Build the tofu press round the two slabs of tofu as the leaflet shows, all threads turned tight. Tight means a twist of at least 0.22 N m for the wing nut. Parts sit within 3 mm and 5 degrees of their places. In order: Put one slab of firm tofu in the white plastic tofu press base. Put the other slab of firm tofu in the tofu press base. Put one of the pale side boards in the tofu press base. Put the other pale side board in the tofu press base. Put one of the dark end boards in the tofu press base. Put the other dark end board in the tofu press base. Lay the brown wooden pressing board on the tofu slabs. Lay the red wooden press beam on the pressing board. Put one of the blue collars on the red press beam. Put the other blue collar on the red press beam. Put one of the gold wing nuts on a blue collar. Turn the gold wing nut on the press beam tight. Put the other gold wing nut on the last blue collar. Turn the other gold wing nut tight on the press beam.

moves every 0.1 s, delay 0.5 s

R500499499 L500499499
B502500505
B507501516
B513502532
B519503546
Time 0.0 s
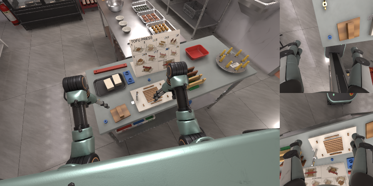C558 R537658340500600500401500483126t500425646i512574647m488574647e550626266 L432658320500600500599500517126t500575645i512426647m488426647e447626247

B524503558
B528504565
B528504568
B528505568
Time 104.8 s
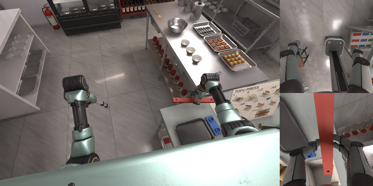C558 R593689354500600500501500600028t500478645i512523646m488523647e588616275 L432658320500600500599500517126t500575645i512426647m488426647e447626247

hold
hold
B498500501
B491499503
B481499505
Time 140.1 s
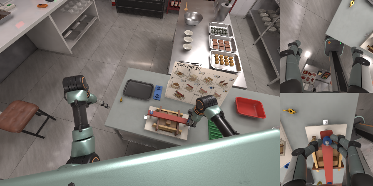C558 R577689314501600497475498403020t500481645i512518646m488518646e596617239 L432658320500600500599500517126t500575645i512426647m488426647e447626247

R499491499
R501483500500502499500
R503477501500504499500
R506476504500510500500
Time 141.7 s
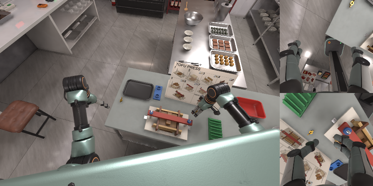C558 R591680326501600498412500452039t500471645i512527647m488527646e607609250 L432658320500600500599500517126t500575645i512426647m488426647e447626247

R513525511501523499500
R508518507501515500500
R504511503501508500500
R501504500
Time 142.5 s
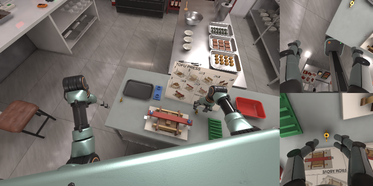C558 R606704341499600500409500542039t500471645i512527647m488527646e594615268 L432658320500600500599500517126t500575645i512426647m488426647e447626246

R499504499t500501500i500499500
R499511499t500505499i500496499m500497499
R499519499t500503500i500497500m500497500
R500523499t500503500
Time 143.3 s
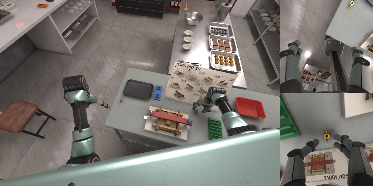C558 R607710341500600500409500542034t500474645i512525646m488526646e591616271 L432658320500600500599500517126t500575645i512426647m488426647e447626247

R500499499
hold
hold
Rt500503500i500496500m500496500
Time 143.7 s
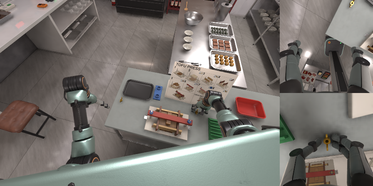C558 R607717341500600500409500542026t500478644i512522646m488522646e587615276 L432658320500600500599500517126t500575645i512426647m488426647e447626246

Ri500495500m500495500
Rt500504500m500495500
Rt500504500i500495500m500495500
Rt500504500i500495500m500495500
Rt500504500i500495500m500495500
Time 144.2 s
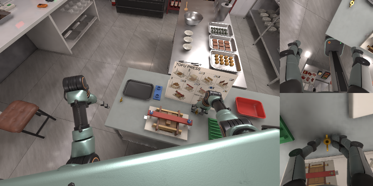C558 R607717341500600500409500542029t500476645i512522647m488523647e587615277 L432658320500600500599500517126t500575645i512426647m488426647e447626247

Rt500504500i500495500m500495500
Rt500504500i500495500m500495500
Rt500499500i500499500m500495500
Rt500501500i500499500m500499500
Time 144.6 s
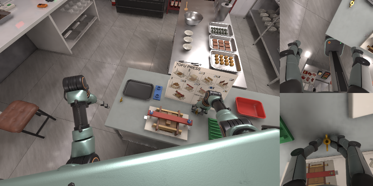C558 R607717341500600500409500542019t500481645i512517647m488517647e587615277 L432658320500600500599500517126t500575645i512426647m488426647e447626247

Rt500508497i500493497m500494497
Rt500517493i500488495m500489495
Rt500521490i500484493m500485493
R499495498500499500500
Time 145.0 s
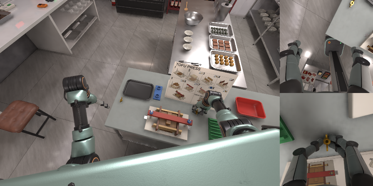C558 R607717341500600500409500542011t500484645i512513647m488512647e587615277 L432658320500600500599500517126t500575645i512426647m488426647e447626247

R497490497500498500500t500519491i500484493
R494481495500494499500i500483493m500486494
R490472491500489500500
R486463486500483500500
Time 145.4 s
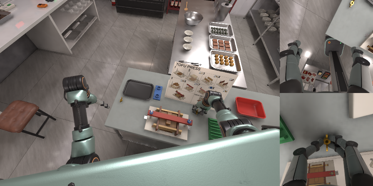C558 R607718341500600500409500542008t500486645i512512646m488511646e587615277 L432658320500600500599500517126t500575645i512426647m488426647e447626247

R482458482500479500500
R479456480500477500500
R477455479500475501500
R476458478499473501500
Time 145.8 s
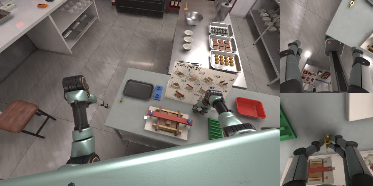C558 R605712339501600500407501536007t500487644i512512646m488510646e589616272 L432658320500600500599500517126t500575645i512426647m488426647e447626246

R475464478499471501500
R474470476499469501500
R474478475499470500500
R474484476500471500500
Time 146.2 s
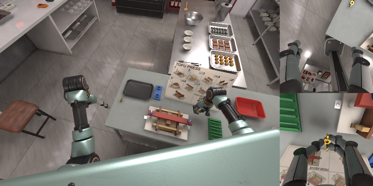C558 R597694332501600501400501505007t500487644i512512647m488510646e599615257 L432658320500600500599500517126t500575645i512426647m488426647e447626247

R476491479500473501500
R482499484500480501500
R488505489500487500500
R494508494499493500500
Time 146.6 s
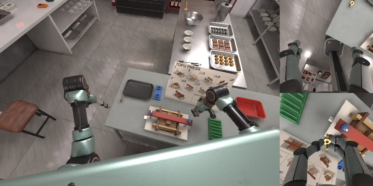C558 R586680322500600500408500461007t500487644i512512647m488510646e607610247 L432658320500600500599500517126t500575645i512426647m488426647e447626247

R498507498
R500504499
hold
hold
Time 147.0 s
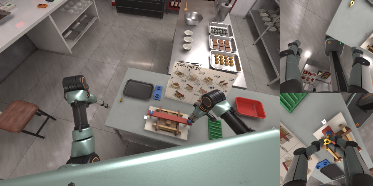C558 R578677315500600501427500432007t500487644i512512647m488510646e606610241 L432658320500600500599500517126t500575645i512426647m488426647e447626247

hold
R499500500497500500500
R499503501495500501500
R499507501495500501500
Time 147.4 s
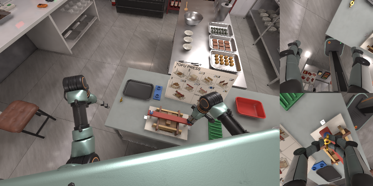C558 R577680314500600500430500429007t500487644i512512647m488510646e603613239 L432658320500600500599500517126t500575645i512426647m488426647e447626247

R499509500496500501500
R499508499497500500500
R500506498i500482492
hold
R499500498501501500500
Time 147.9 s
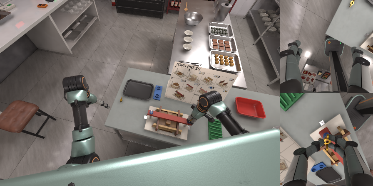C558 R577681314499600495430496429007t500487644i512512647m488510646e600615242 L432658320500600500599500517126t500575645i512426647m488426647e447626247

R499500499500508500500
R500500499500517500500
R500500498500530500500
R500500498500541500500
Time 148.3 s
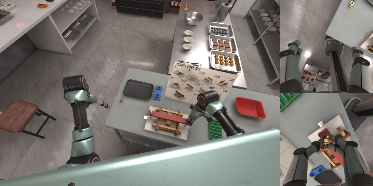C558 R577685314499600491430493429007t500487644i512512647m488510646e598617242 L432658320500600500599500517126t500575645i512426647m488426647e447626247

R501500498501546500500
R501500497501548500500
R500500497500549500500
R500500497500550501500
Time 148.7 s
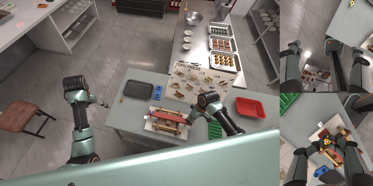C558 R577685314497600492418493443007t500487644i512511647m488510646e599616242 L432658320500600500599500517126t500575645i512426647m488426647e447626247

R500500497500548501500
R499500497500548500500
R499500497500549500500
R499500497501549500500
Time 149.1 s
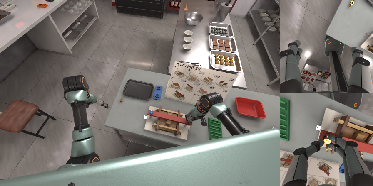C558 R577685314494600496400493499007t500487644i512511647m488510646e602613241 L432658320500600500599500517126t500575645i512426647m488426647e447626247

R499500497501547500500
R498500497500545500500
R499500497500536500500
R499500498500523500500
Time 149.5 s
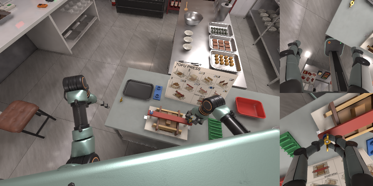C558 R577685313492600501425493566007t500487644i512511647m488510646e605611238 L432658320500600500599500517126t500575645i512426647m488426647e447626247

R499500498500512500500
hold
hold
Rt500514494i500486494m500490496
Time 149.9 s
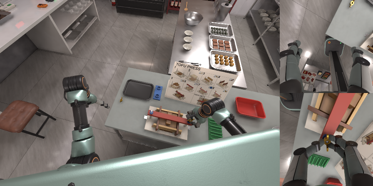C558 R577685313495600507487493599007t500487644i512511647m488510646e605610235 L432658320500600500599500517126t500575645i512426647m488426647e447626247

Rt500505498i500495498m500496499
Rt500499500i500501500m500501500
Rt500498500i500502500m500502500
Rt500497500i500503500m500503500
